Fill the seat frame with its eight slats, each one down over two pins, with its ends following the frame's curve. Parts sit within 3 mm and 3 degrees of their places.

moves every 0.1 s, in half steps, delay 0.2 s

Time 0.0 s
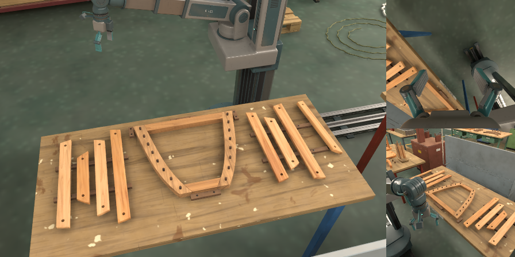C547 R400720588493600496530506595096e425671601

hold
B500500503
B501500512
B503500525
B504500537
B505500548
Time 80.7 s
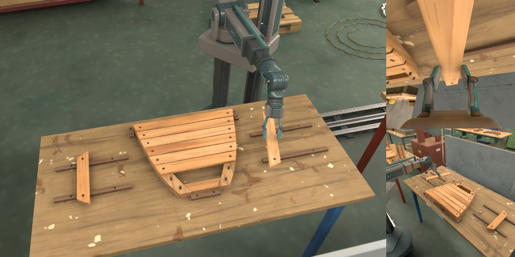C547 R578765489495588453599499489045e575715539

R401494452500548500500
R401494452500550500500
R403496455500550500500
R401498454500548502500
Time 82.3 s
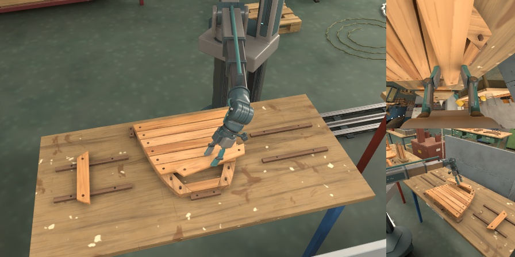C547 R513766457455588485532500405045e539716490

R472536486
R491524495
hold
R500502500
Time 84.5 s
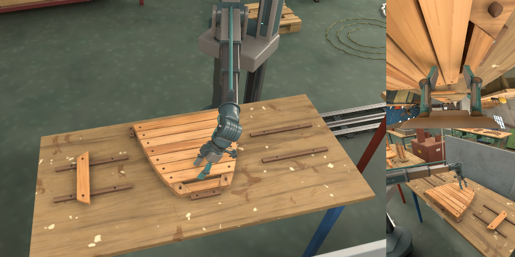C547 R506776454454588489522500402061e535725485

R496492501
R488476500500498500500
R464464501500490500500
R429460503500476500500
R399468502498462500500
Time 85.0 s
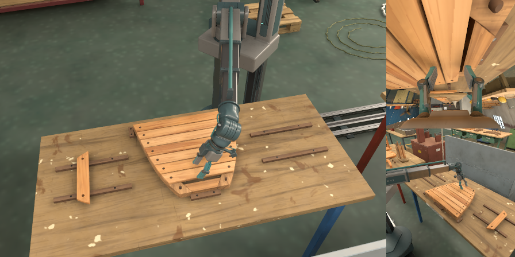C547 R504773454454588488524500403061e533722485

R382476504498454500500
R374486503498450502500
R372492505498450502500
R372496505498450502500
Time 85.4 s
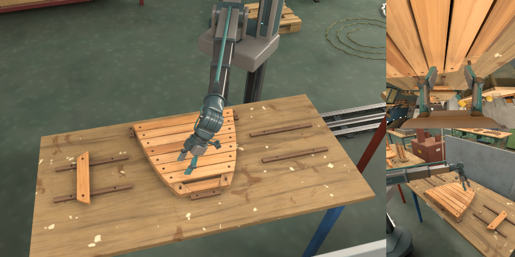C547 R487768454458588478545499411061e516718492

R372496507498448502500
R372498507498448502500
R372498507498448502500
R374498505498448502500
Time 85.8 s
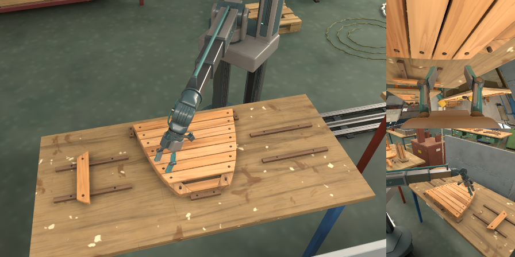C547 R463768455467588464572498430061e493718498

R374498505498448502500
R374500505498450502500
R372500507497450504500
R372502505497448504500
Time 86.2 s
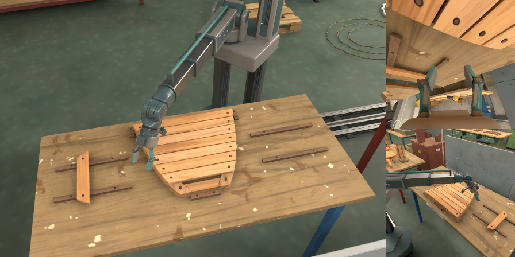C547 R445768456477587456587498451061e470718503

R372502505498448502500
R372504503500448502500
R372506503500448502500
R374506503498448502500
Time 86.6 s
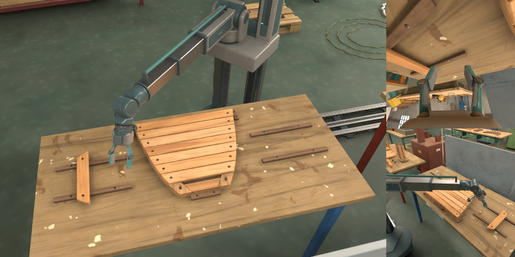C547 R422768456492586450598499481061e444719505

R373508501498450502500
R377510500498452502500
R385512497498456502500
R404512495500466502500
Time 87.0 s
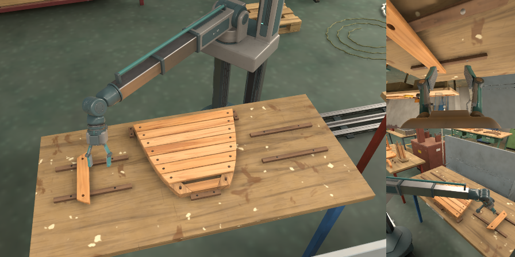C547 R404769457504586449600499506061e418720505

R426510494500478500500
R454506496
R476504499
hold
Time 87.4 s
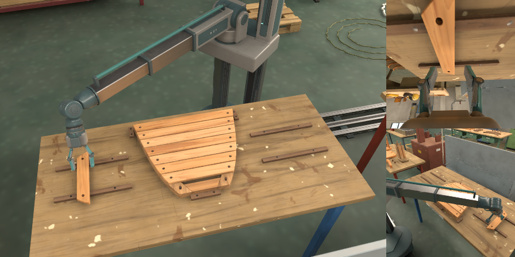C547 R390771456512586450598500522061e401722502

hold
hold
R501510492
R504522486
R505538476
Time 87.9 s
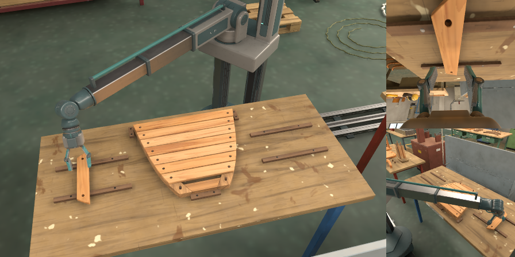C547 R389771456512586450597500522061e400722502

R506546473
R505542475
R504532482
R501518490
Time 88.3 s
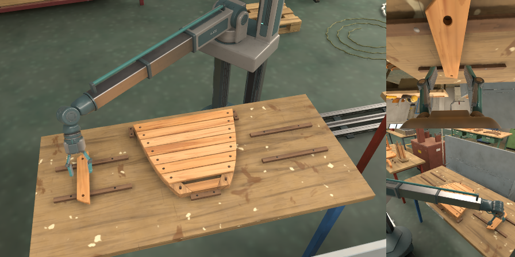C547 R390779451512586450597500522061e400728498

hold
hold
R500500500
hold
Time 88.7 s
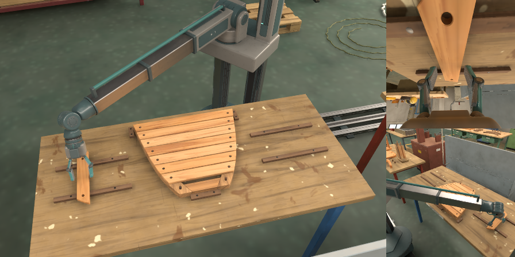C547 R390780450512586450598500522061e400730497

hold
R500500500500500500460
R500500500500500500460
R500500500500500500460
R500500500500500500460
R500500500500500500460
R500500500500500500490
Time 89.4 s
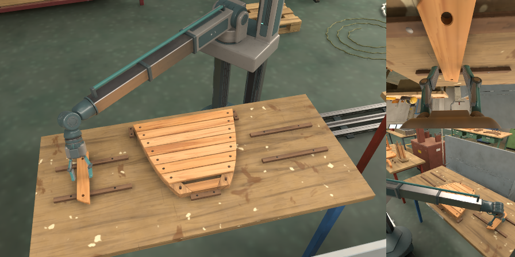C547 R390780450512586450598500522046e400730497

R500500500500500500490
R500500500500500500490
R502490500
R504474501
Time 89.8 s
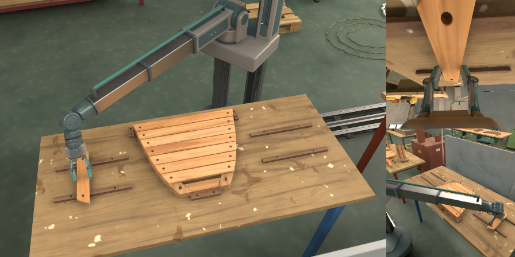C547 R390780450512586450598500522045e400730497

R520452499500494500500
R545430496500484500500
R577428494500472500500
R602440492500460500500
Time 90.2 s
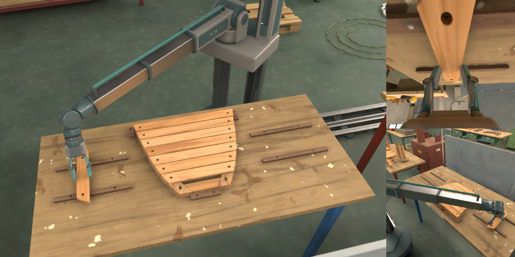C547 R392776450512586450597500524045e402724497

R618458490500454500500
R626474491500452500500
R628484491500452500500
R630488491500450500500
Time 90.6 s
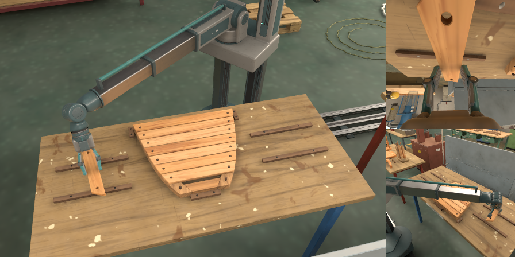C547 R410766449524586455588500547045e413717494

R630490491500450500500
R630492491500450498500
R630494491500452498500
R630496491500452498500
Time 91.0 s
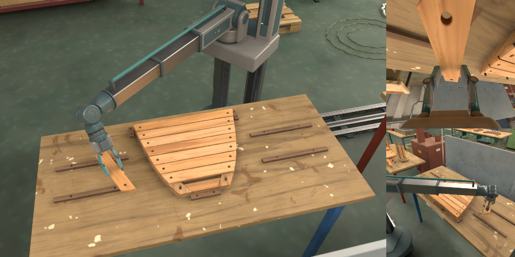C547 R429764448534586462574500567045e427716489

R630498491500452500500
R628498491500450500500
R628498491500450500500
R628498491500450500500
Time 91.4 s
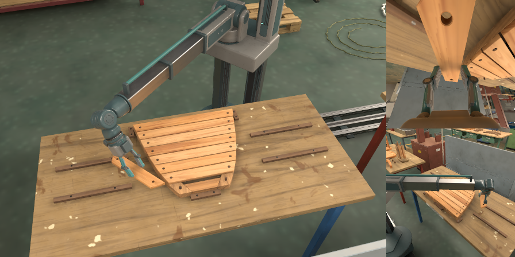C547 R451764446543586473553500585045e441715482

R628500491500452498500
R630500491500452498500
R628502491500452498500
R628502491500452500500
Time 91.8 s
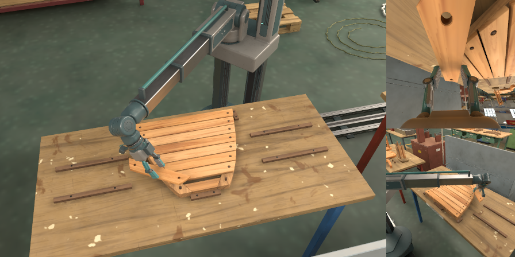C547 R472764445549586486527500596045e457715474

R628504491500450500500
R628506493500450500500
R620516494500456500500
R606528494500462500500
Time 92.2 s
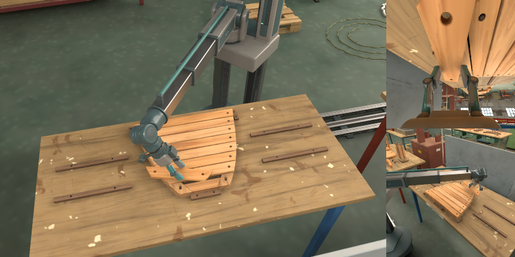C547 R493764443551586500500500600045e476716466

R579536495500474500500
R549538497
R524530499500494498500
R510518499
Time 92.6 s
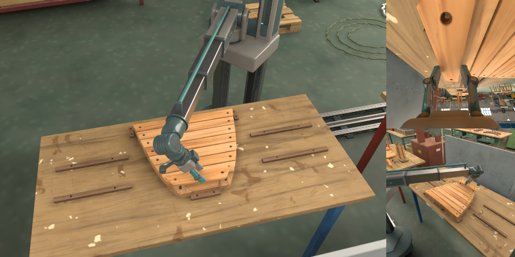C547 R510769443550586511479500598045e489720460

hold
hold
hold
R498500500
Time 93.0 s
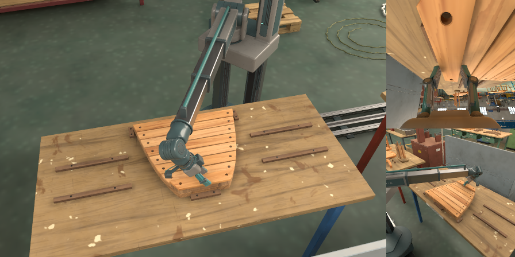C547 R512772442551586512478500598045e490723460

R498504500500500502500
R498508498
R498512498
R498514498
R500514500
R500514500
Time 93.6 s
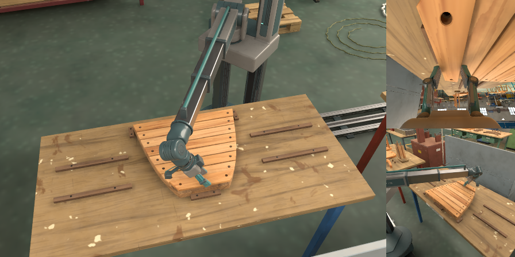C547 R511774442550586511478500598045e490724460

hold
R500506500
hold
hold
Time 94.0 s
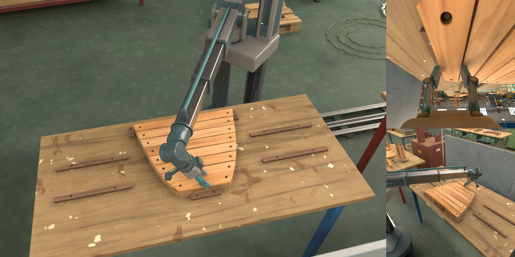C547 R512775442550586512478500598045e490726460

R500502500500500500515
hold
hold
hold
hold
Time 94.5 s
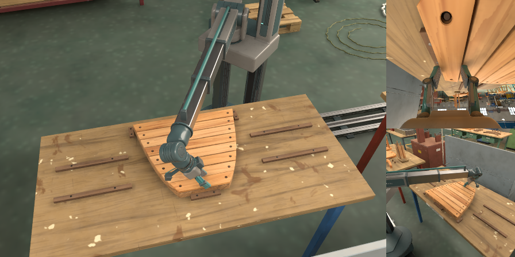C547 R511776442550586512478500598054e490726460

hold
R500492500
R500480502
R501458508
R503434521
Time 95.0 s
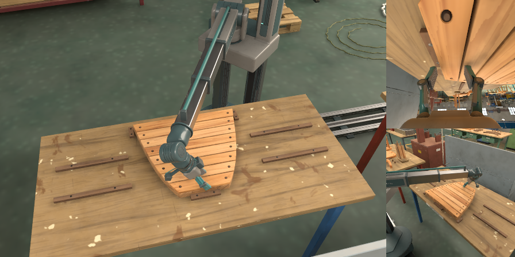C547 R511775442550586512478500597061e490725460

R507416537
R511406554
R511414566
R513426570
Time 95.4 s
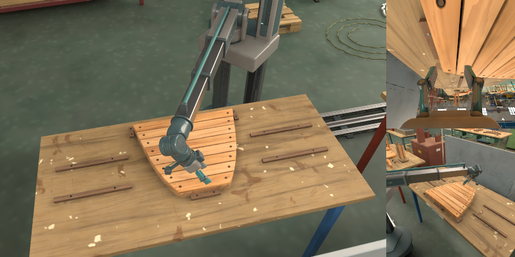C547 R512764446550586511478500598061e491714465

R512444562
R510460548
R506478531
R502490514
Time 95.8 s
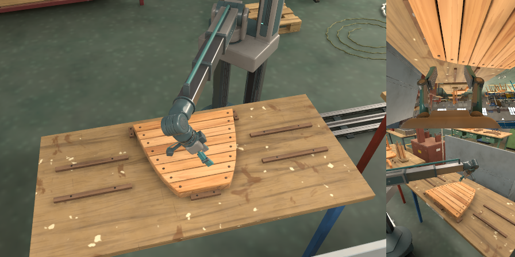C547 R514753457550586511478500598061e493705475

hold
hold
hold
hold
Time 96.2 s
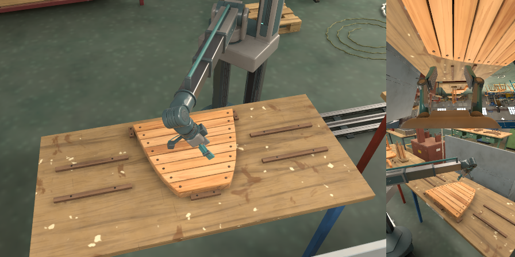C547 R514751459550586511478500598061e493704477

hold
hold
hold
hold
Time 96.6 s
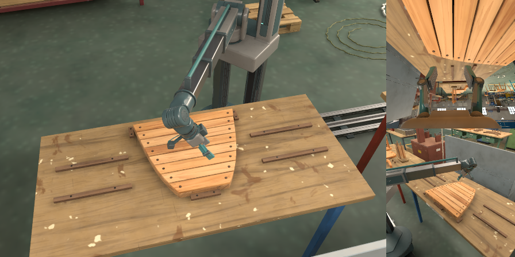C547 R514751459550586512478500598061e493704477

hold
hold
hold
hold
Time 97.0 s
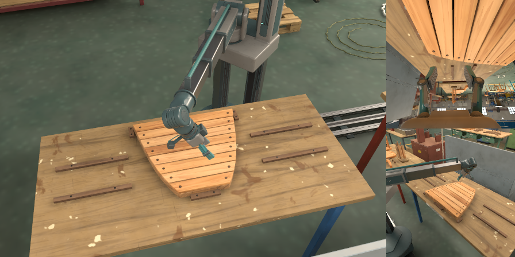C547 R514751459550586512478500598061e493704477

done
